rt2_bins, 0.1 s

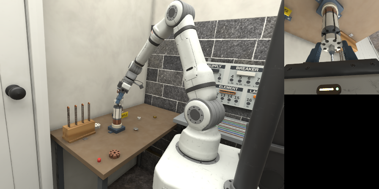R 552 -148 197, 34 24 -91, -57 82 0, 51. Base. Camera 42 585 450, 42 -88 -23, -89 -45 9

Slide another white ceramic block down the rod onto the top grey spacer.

0 127 128 127 136 117 128 147 128 128 128
